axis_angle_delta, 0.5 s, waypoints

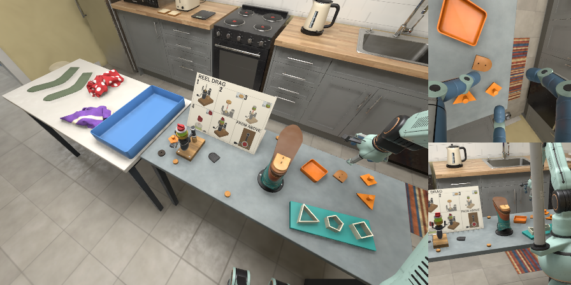R 555 -223 944, 38 -16 -91, 64 -67 38, 70, tips 0 -39 147, 44 25 147, -34 19 146. Base. Camera 45 229 1517, 59 15 -79, 25 -97 0

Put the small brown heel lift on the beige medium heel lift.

position: 1.4 -4.0 -13.0; rotation: 0.33 0.91 0.25 25.1; gripper: 7.0; thumb: 0.0 0.0 0.0; index: 0.0 0.0 0.0; middle: 0.0 0.0 0.0
base: 0.0 0.0 0.0
